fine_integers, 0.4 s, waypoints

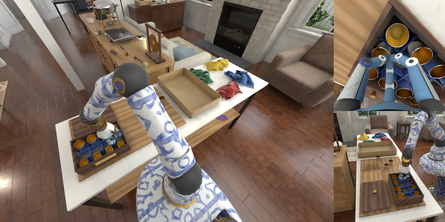R 472 170 71, 2 -11 -99, -10 99 -11, 0, tips 0 -9 147, 7 4 145, -5 4 145. Base. Camera 4 109 756, 53 -35 -77, -55 -83 0
47234,16953,7128,-1616,31138,-1784,0,0,-860,14661,686,396,14505,-498,409,14513,0,0,0

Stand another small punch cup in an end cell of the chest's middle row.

47307,17058,7082,-1624,31124,-1784,0,0,-321,14394,280,-13,14252,-156,46,14310,-9,-31,-2
